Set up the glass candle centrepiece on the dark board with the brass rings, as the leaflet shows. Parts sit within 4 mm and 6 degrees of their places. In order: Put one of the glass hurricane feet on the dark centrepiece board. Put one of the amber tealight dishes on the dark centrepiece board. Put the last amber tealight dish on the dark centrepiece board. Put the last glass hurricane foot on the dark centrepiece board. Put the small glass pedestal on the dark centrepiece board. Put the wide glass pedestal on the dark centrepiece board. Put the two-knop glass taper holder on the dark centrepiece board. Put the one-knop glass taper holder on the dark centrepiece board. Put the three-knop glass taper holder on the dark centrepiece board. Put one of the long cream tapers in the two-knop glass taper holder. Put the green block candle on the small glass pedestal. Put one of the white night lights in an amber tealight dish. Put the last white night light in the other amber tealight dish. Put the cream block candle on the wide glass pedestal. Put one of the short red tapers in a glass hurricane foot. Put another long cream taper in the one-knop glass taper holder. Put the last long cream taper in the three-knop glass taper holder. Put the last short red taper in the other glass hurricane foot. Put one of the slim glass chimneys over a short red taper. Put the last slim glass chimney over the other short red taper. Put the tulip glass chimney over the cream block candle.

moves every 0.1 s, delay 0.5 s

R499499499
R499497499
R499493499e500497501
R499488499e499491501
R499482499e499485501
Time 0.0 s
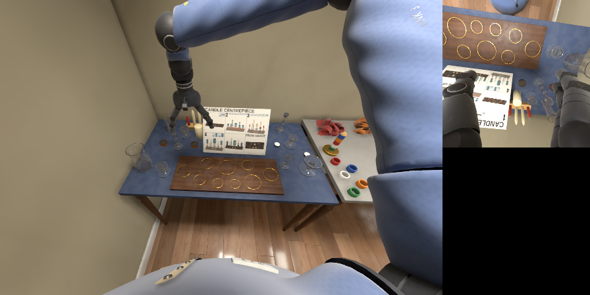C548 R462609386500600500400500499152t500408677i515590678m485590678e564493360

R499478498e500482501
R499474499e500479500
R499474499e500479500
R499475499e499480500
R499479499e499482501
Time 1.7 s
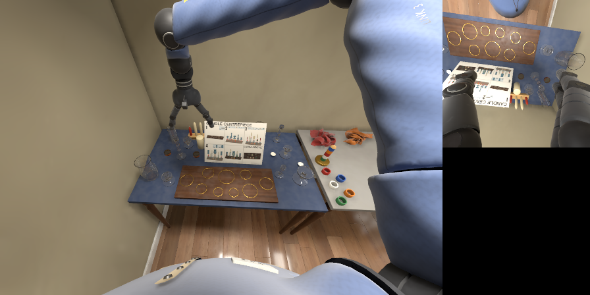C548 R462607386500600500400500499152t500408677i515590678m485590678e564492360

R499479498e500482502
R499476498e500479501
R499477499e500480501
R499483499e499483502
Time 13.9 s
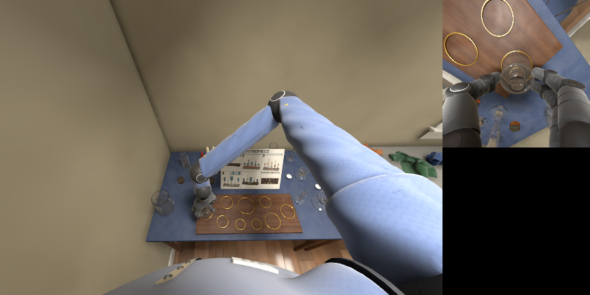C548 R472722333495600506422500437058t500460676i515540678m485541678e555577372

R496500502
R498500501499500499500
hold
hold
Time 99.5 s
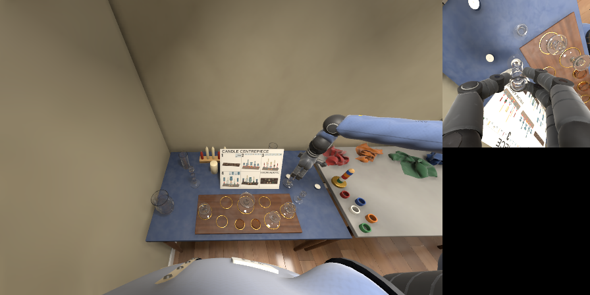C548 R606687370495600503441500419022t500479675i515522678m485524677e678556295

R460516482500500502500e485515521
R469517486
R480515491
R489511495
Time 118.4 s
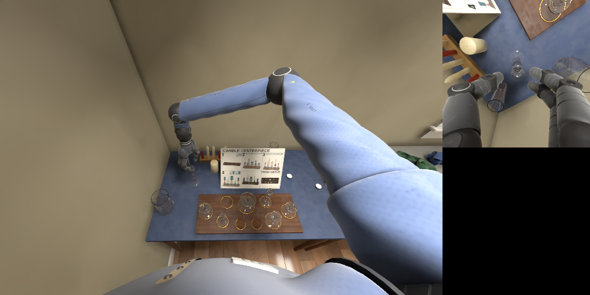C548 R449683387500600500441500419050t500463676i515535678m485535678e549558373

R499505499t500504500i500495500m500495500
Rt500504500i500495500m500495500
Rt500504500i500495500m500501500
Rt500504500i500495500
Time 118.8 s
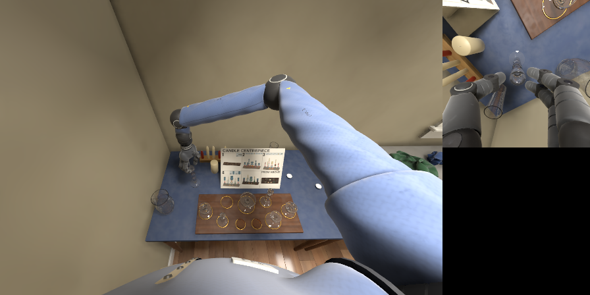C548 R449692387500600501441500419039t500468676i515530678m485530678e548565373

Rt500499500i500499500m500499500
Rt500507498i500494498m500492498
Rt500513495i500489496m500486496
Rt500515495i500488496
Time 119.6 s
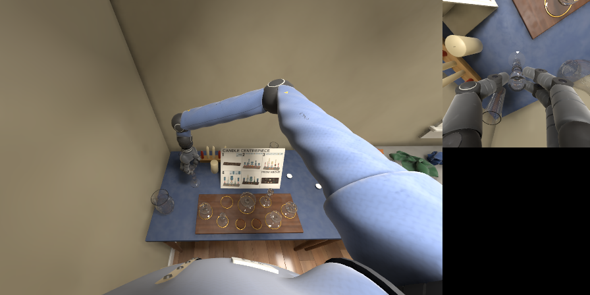C548 R449696386500600501441500419026t500475676i515522678m485524678e548567373

R508480493t500517494i500486496m500486496
R520477484t500519492i500485494m500484494e521483502
R533477476t500522491i500483493m500482494
R541480472500500501500t500523490i500482492m500481493
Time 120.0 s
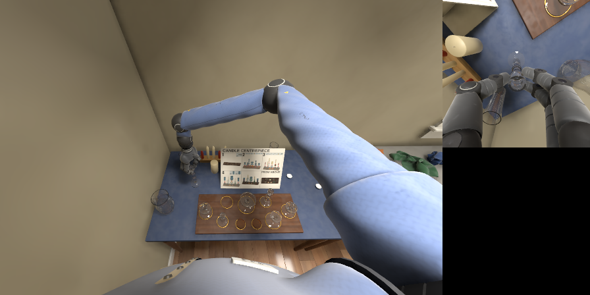C548 R449696386500600501441500419022t500476676i515520677m485522678e548567373

R543485471500500502500i500482493
R542488470500500502500
R539490471500500502500
R532493476500500502500e538496493
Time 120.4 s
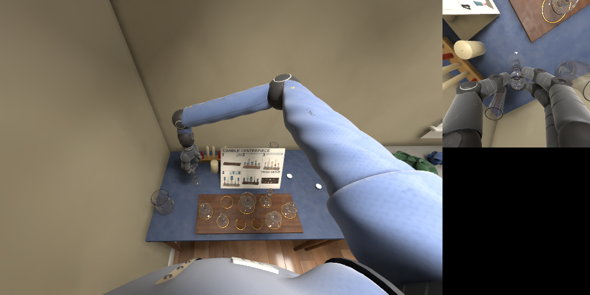C548 R454689383500600501441501419022t500477676i515520678m485522678e554562373

R527496480
R531497478501500501500
R539499473501500502500
R544501470500500502500
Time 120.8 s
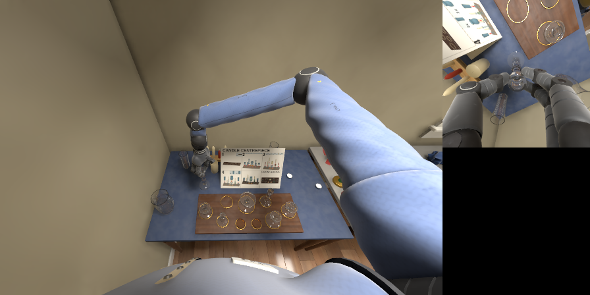C548 R471682372497600502441500419022t500477675i515520678m485522678e573558372

R543505471500500502500e548507482
R534509476e536507485
R524511482
R512511489
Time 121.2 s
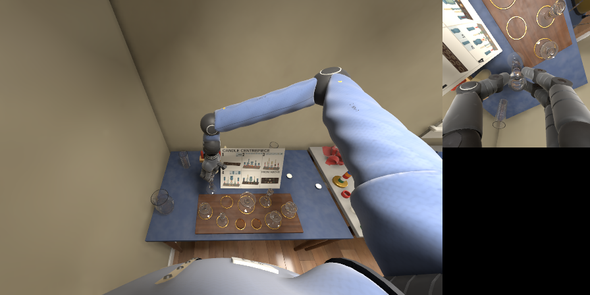C548 R484681363494600504441500419022t500477675i515520678m485522678e589557369

R505508495
R502505498
hold
R500499499
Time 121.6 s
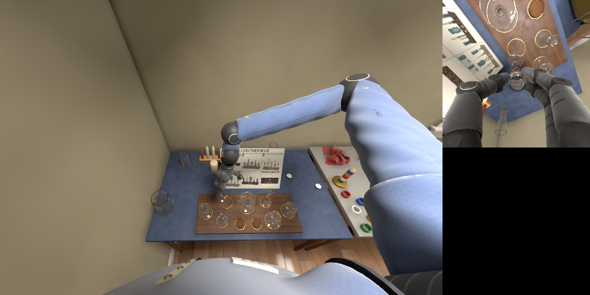C548 R501684352491600505441499419022t500477675i515520678m485522678e607560363

hold
hold
hold
R501501496
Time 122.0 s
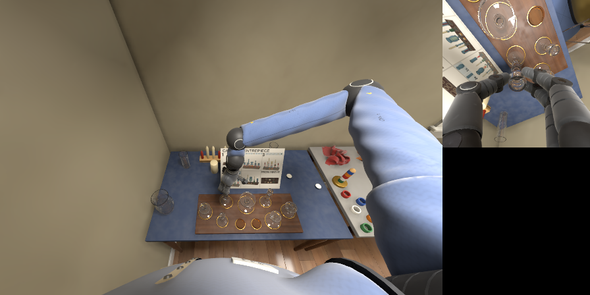C548 R505688349492600504441498419022t500477675i515520678m485522678e611563361

R504504494500500501500
R505505494
R505504495
R503502495
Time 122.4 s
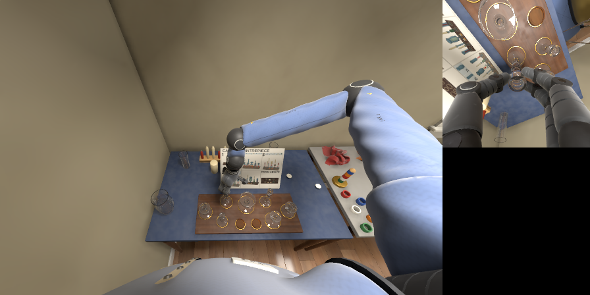C548 R505688349492600504441498419022t500477675i515520678m485522678e611563361

R502500496
R498499499500500499500
R495500502498500497500
R491500505497500495500
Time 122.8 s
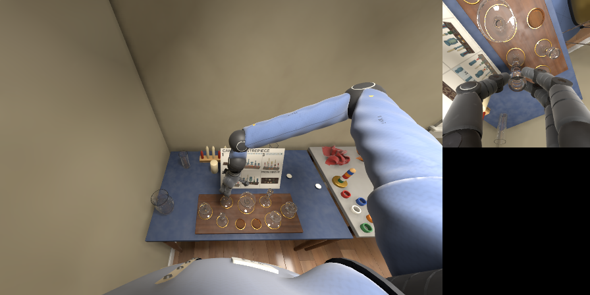C548 R507690347491600504441498419021t500477675i515520678m485522678e613565360

R489501507497500495500
R491501505498500497500
R496500501499500498500
hold
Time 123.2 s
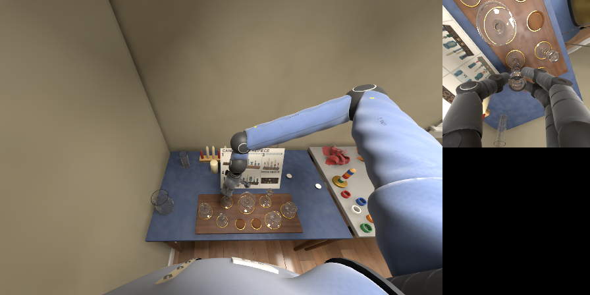C548 R508692346491600504441498419021t500477675i515520678m485522678e613566359

hold
hold
hold
R499501499t500511496i500491497m500490497
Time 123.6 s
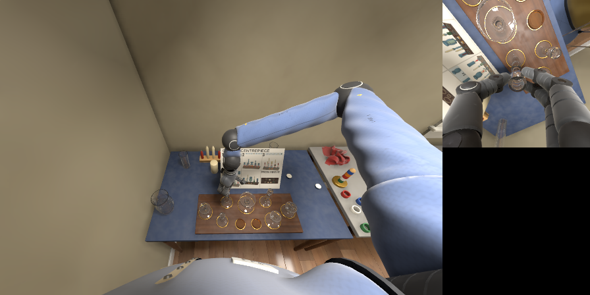C548 R505692349497600500441498419021t500477675i515520678m485522678e606565363

Rt500501500i500499500m500499500
Rt500499500i500501500m500501500
Rt500498500i500503500m500503500
Rt500497500i500504500m500504500
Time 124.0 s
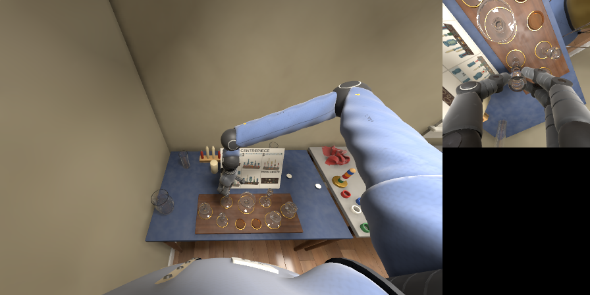C548 R505692349498600499441498419021t500477675i515520678m485522678e604565363

R499500499t500492500i500511500m500509500
Rt500491501i500510500m500509500
Rt500495501m500506500
Rm500502500
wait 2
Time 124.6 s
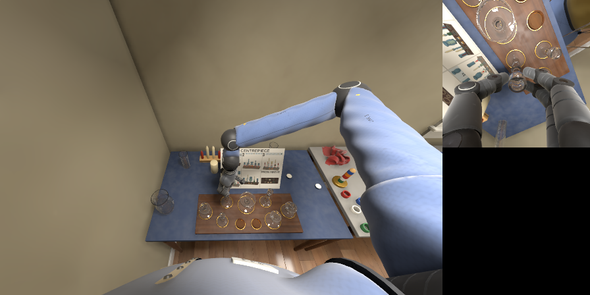C548 R505693349498600499441498419028t500474676i515523678m485525678e605566363

Rt500499500
R499495499
R499489499e502491500
R499480500e504484500
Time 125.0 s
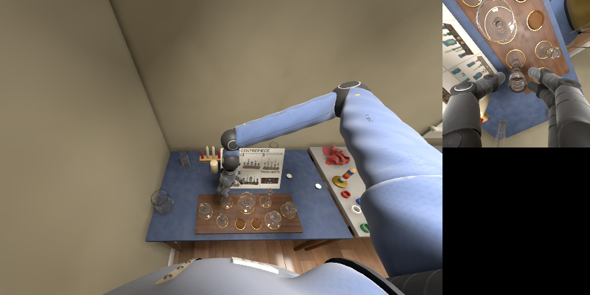C548 R505693349498600500441498419044t500466677i515533678m485533678e604566363

R499472502e506481499
R499468512500498500500e506478498
R500470528500496500500e509475498
R501473543500494500500
R501478549500491499500
R501482550500489499500
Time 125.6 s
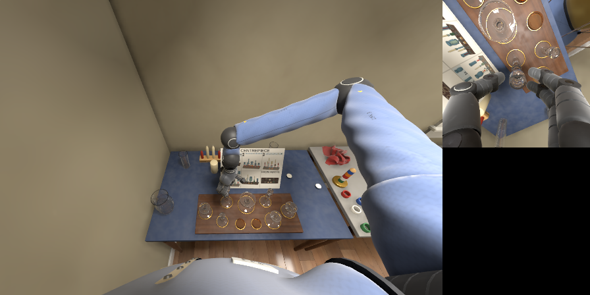C548 R505688349498600500441498419045t500466677i515533678m485533678e605561364

R500483551500486499500e498482501
R500484551501484500500e495483501
R500485550501483500500e493485502
R501487548501483499500e491487503
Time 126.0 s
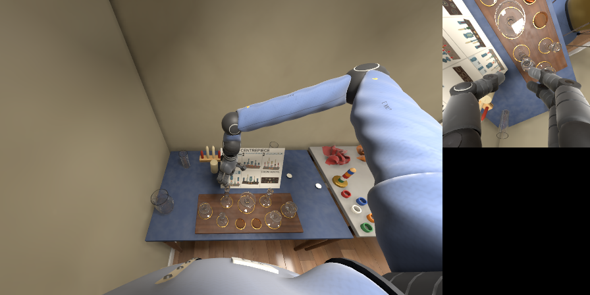C548 R505676360497600500445498417045t500465677i515533678m485533678e607551363

R500488548501482499500e485488505
R499491547502482499500e484491505
R498494548502483500500e483492505
R498498548501483500500
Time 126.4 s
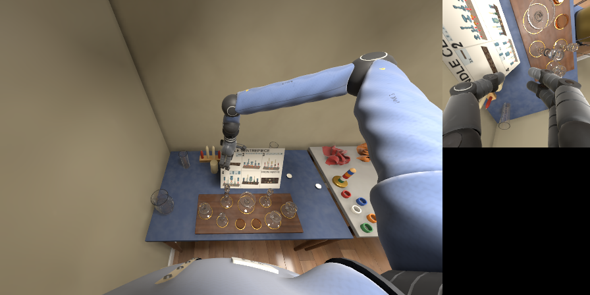C548 R506669382498600499462498407045t500465677i515533678m485533678e605544363

R497501550501482500500
R496510549502483500500
R494521546502484500500
R494532539502486499500
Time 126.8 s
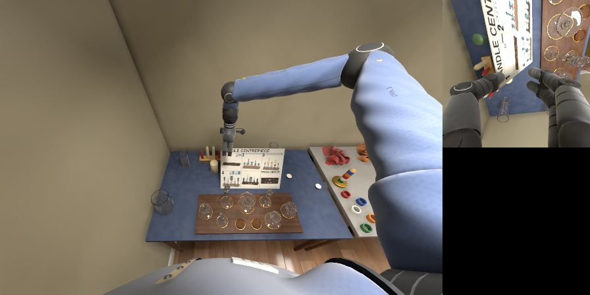C548 R506665402499600499487498401045t500465677i515533678m485533678e600539365

R493540531502489499500
R494542522502492500500
R495538513502495500500e479527505
R498529506502497500500e486520504
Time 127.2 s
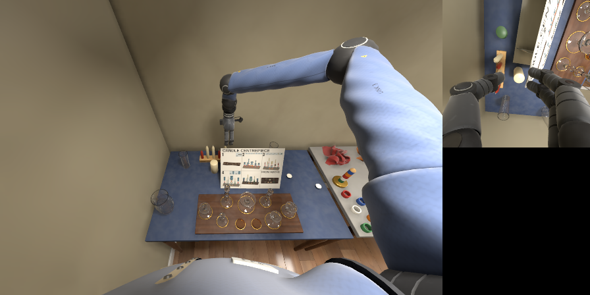C548 R506666423499600499513499401045t500465677i515533678m485533678e589538368

R498520501
R499512498
R498506498
hold
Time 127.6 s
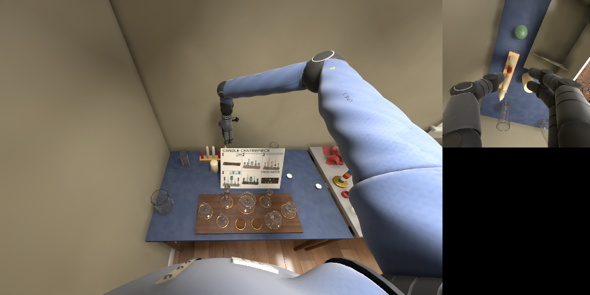C548 R504681438500600499529499404045t500465677i515533678m485533678e576548371

R499500499
hold
hold
hold
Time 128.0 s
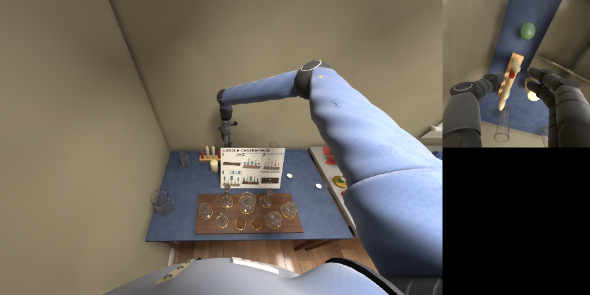C548 R503691440500600500532500405045t500465677i515533678m485533678e573553372

R500506500500499500500t500509500i500492500m500491500
R501514501t500512500i500489500m500488500
R501523500t500512500i500489500m500488500
R500528500t500512500i500488500m500487500e485521500
R499530499t500502499i500499500m500498499e484522501
R498525500t500506498i500496499m500495498e487521500
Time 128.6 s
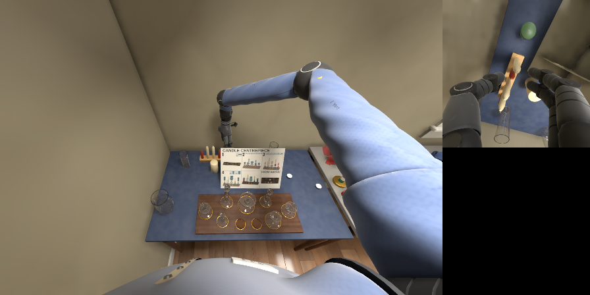C548 R503692440500600501532500405045t500465677i515533678m485533678e573553372

R499520498t500501500i500499500m500499500
R499510499t500505499i500496499m500496499
R500504498t500508497i500493498m500493498
Rt500511496i500491497m500491497
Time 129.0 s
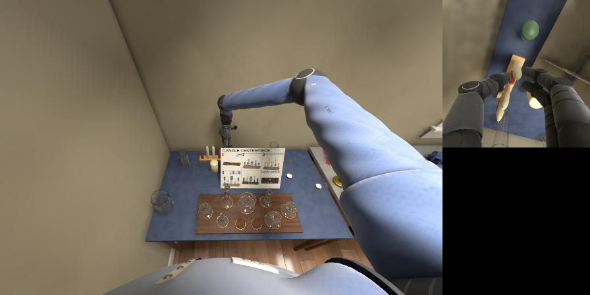C548 R504702440500600500533500405018t500479677i515521678m485520678e570561372

R499499499
hold
hold
hold
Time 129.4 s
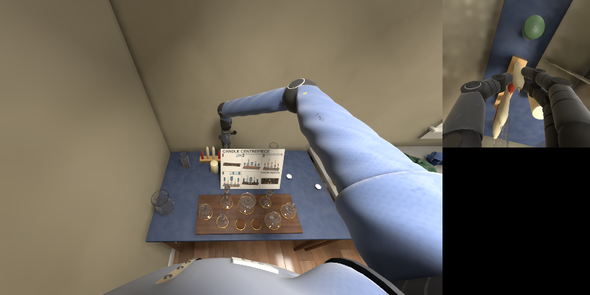C548 R504712441500600500533500405013t500482676i515518678m485517678e567567372

R499494499
R499489499
R499482499
R500476498
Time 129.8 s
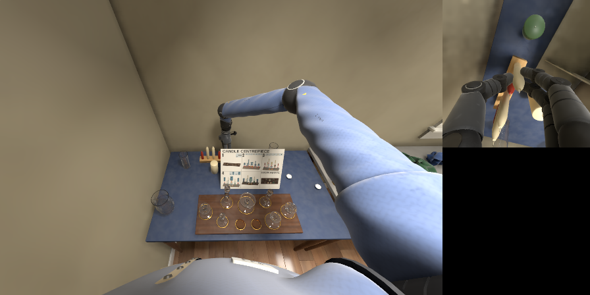C548 R504712441500600500533500405010t500484676i515517677m485515677e567568372

R502467497
R505459496
R509452493
R513448491
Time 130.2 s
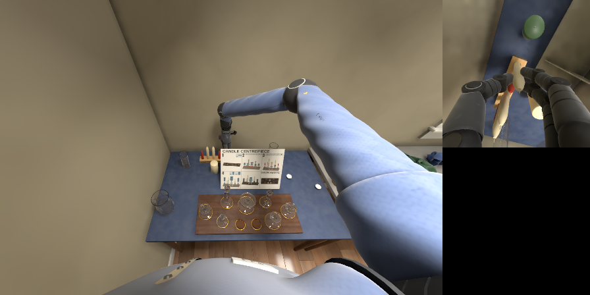C548 R504710441500600500533500406010t500484676i515517677m485515677e568566372

R516448489
R517449488e522467494
R518449486e523465492
R518449485
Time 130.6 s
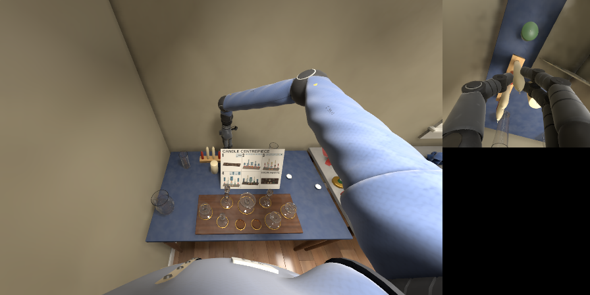C548 R505698440500600501533501405010t500484676i515517677m485515677e573558372

R520450483498500499500
R521451481
R522454477
R523458473
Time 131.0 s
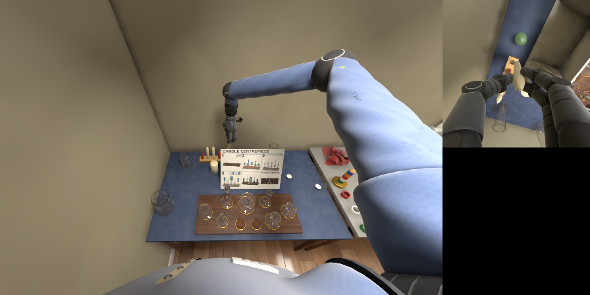C548 R511677436500600501533501405010t500484676i515517677m485515677e585543369

R524465466
R524472460e535482480
R524484454e536490480
R522495451e537497480
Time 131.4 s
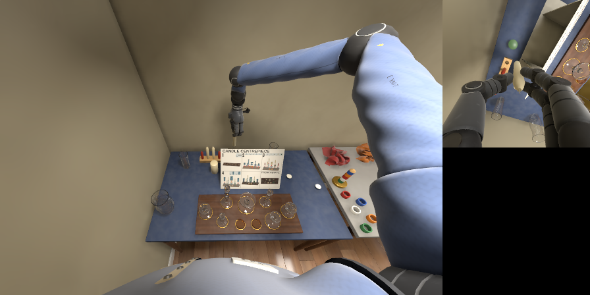C548 R520656429500600501533500405010t500484676i515517677m485515677e597528364

R522505450498501500500e533504482
R521510451e532507482
R521514451e532510482
R521515451e530512482
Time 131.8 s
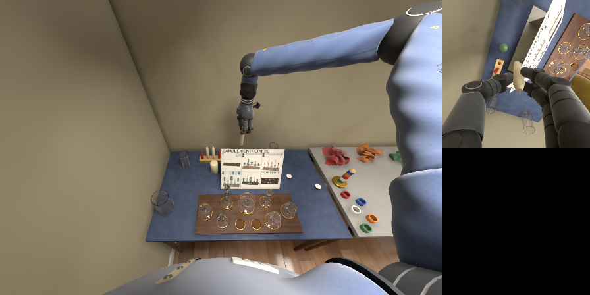C548 R530642416500600501533501405010t500484676i515517677m485515677e612518356

R522515451e531511480
R522516451
R522515452
R521516453
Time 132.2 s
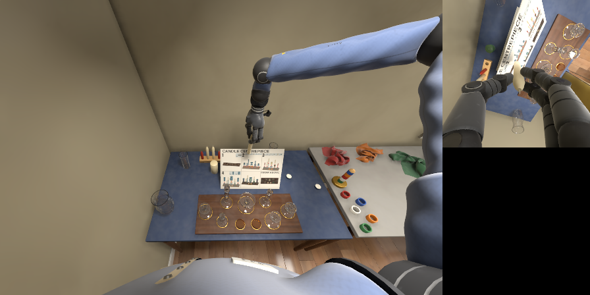C548 R539643396500600500532500405010t500484676i515517677m485515677e627518347

R521518453e528515478
R521519455e524515479
R517518462
R512518471499500500500
